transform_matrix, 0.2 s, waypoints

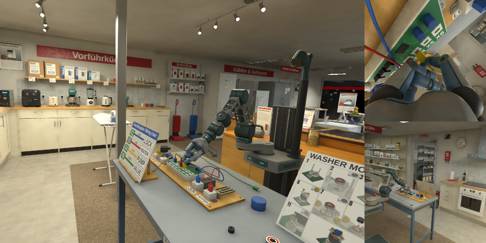R 747 58 90, 78 4 -63, 63 3 78, 0, tips 0 21 129, 13 0 158, 0 -19 96, -8 0 157. Base. Camera 1295 1004 467, -47 -87 -15, -88 47 5
matrix: -0.052 0.628 0.777 0.747 0.999 0.031 0.041 0.058 0.002 0.778 -0.629 0.090; gripper: 0.000; thumb: 0.000 0.021 0.129; index: 0.013 0.000 0.158; middle: 0.000 -0.019 0.096; ring: -0.008 0.000 0.157
base: 0.000 0.000 0.000

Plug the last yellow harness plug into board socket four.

matrix: -0.043 0.628 0.777 0.747 0.999 0.026 0.034 0.059 0.002 0.778 -0.629 0.087; thumb: 0.000 0.028 0.121; index: 0.002 0.000 0.154; middle: 0.000 -0.023 0.098; ring: -0.015 0.000 0.159
